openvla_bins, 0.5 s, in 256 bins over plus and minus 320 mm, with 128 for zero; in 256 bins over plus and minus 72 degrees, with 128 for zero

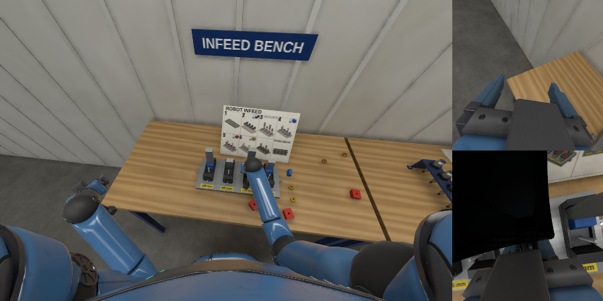R 126 110 907, 6 20 98, 99 10 -8, 38. L -517 137 632, -56 -9 82, 68 -61 40, 94. Base. Camera 851, 0 -61 -79

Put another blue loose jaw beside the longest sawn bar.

128 128 128 128 128 128 132 128 128 128 128 128 128 255 128 128 128
